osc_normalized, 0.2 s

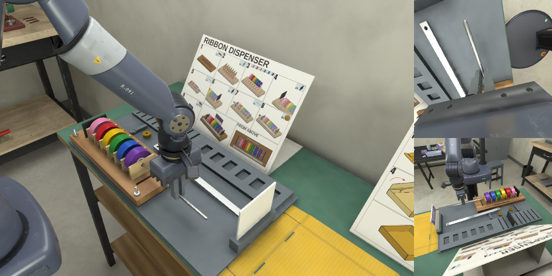R 432 -139 75, 0 0 -100, -100 0 0, 7. Base. Camera 121 -549 637, 55 56 -61, 72 -70 1

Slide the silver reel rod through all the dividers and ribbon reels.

[0.003, 0.147, -0.004, 0.000, 0.000, 0.000, 1.00, 0.000, 0.000, 0.000]
